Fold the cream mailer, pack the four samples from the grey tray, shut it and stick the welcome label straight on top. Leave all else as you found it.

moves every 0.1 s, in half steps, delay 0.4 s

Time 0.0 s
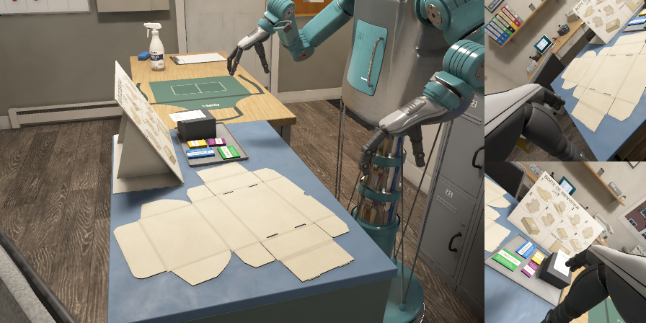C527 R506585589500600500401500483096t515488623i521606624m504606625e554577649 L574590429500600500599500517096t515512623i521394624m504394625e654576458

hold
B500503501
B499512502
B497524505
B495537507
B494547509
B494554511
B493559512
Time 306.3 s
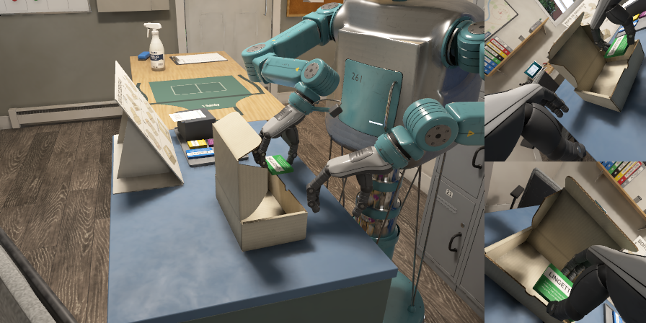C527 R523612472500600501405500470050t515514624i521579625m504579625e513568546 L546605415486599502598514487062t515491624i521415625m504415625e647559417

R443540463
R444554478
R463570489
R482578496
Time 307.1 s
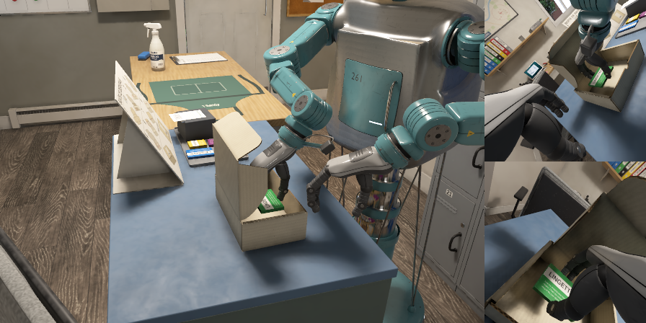C527 R515626452500600500404500471050t515514624i521579625m504579625e528567532 L546605415486599502598514487062t515491624i521415625m504415625e647559417

R501520502
hold
hold
hold
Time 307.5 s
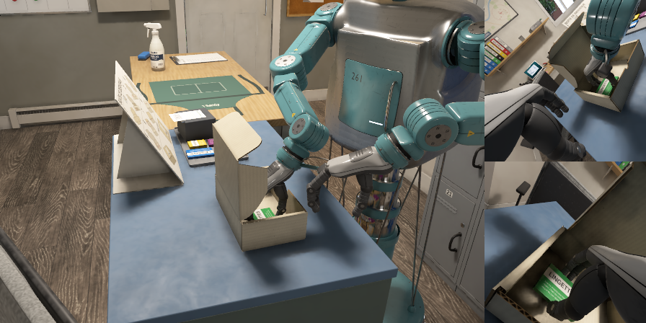C527 R514638452500600500405500470050t515514624i521579625m504579625e532573531 L546605415486599502598514487062t515491624i521415625m504415625e647559417

Rt501510499i499494499m500496499
Rt499500500i500499500m500499500
Rt500499500i500501500m500501500
Rt500499500i500502500m500502500
Rt500499500i500503500m500503500
Rt500498500i500503500m500503500
Rt500496500i500504500m500504500
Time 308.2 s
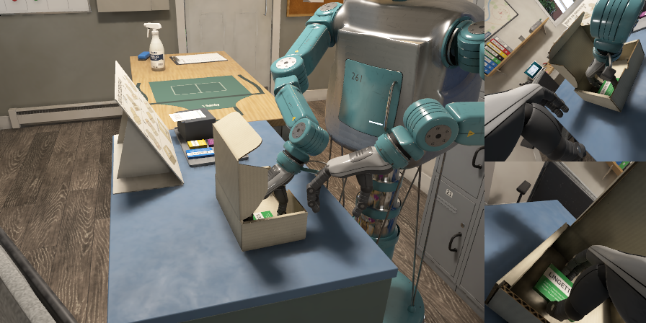C527 R514639452500600500405500470051t515513624i521579625m504580625e533575531 L546605415486599502598514487062t515491624i521415625m504415625e647559417

hold
Rt500498500
hold
hold
hold
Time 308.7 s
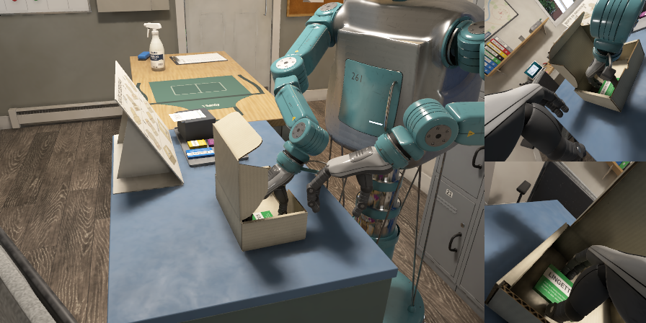C527 R514639452500600500405500470058t515510624i521583625m504584625e533575531 L546605415486599502598514487062t515491624i521415625m504415625e647559417

R499476498
R499434498
R503402500
R511392504
R533404512
R562426520e484466500
